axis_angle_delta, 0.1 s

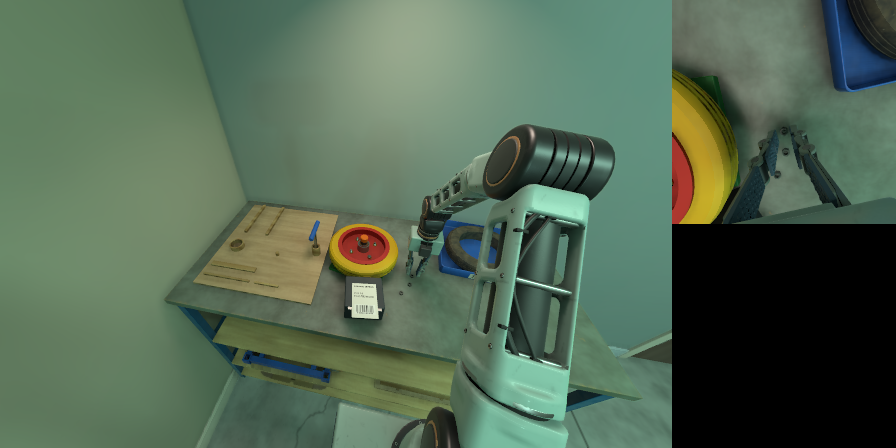R 549 -30 939, 0 0 -100, -6 -100 0, 22. Base. Camera 3 151 1593, 74 14 -65, 19 -98 0

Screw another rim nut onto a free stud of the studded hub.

position: 0.0 0.0 -1.5; rotation: -0.04 -0.28 -0.96 0.3; gripper: 2.2
base: 0.0 0.0 0.0
